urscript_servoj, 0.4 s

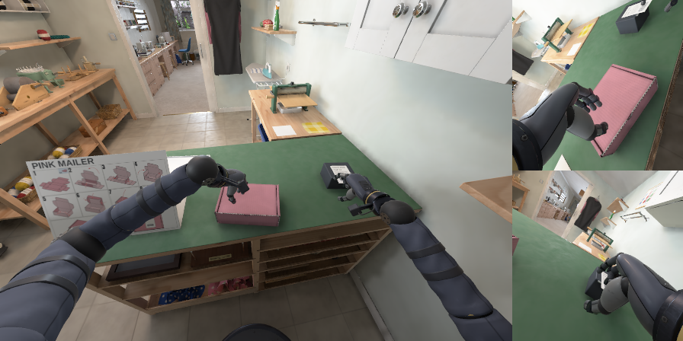R joints -3 44 2 113 34 -36 18, 564 -348 112, 54 13 -83, 84 3 54, 43, tips 15 7 125, 15 86 126, 6 44 74, -10 40 66, -22 39 60. L joints 56 29 -58 111 44 -81 35, 524 40 138, 0 0 -100, -86 52 0, 33, tips 15 -23 124, 21 -71 125, 4 -71 125, -12 -72 121, -27 -74 109. Torso joints 736. Base. Head -3 42. Camera 134 -5 604, 74 -4 -67, -5 -100 0
servoj([-0.0540, 0.7652, 0.0420, 1.9784, 0.5916, -0.6237, 0.3092]) # right
rq_move(142) # right
set_thumb([0.015, 0.007, 0.125]) # right
set_index([0.015, 0.086, 0.126]) # right
set_middle([0.006, 0.044, 0.074]) # right
set_ring([-0.010, 0.040, 0.066]) # right
set_little([-0.022, 0.039, 0.060]) # right
servoj([0.9709, 0.5129, -1.0151, 1.9424, 0.7632, -1.4188, 0.6150]) # left
rq_move(166) # left
set_thumb([0.015, -0.023, 0.124]) # left
set_index([0.021, -0.071, 0.125]) # left
set_middle([0.004, -0.071, 0.125]) # left
set_ring([-0.012, -0.072, 0.121]) # left
set_little([-0.027, -0.074, 0.109]) # left
set_torso([0.736])
set_base([0.000, 0.000, 0.0000])
set_head([-0.0529, 0.7314])

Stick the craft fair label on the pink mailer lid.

servoj([-0.0917, 0.6517, 0.1684, 1.9765, 0.4338, -0.6348, 0.3734]) # right
rq_move(173) # right
set_thumb([0.015, 0.015, 0.125]) # right
set_index([0.015, 0.075, 0.126]) # right
set_middle([0.006, 0.043, 0.074]) # right
set_ring([-0.010, 0.041, 0.066]) # right
set_little([-0.021, 0.039, 0.060]) # right
set_thumb([0.015, -0.022, 0.124]) # left
set_base([0.000, 0.000, -0.0004])
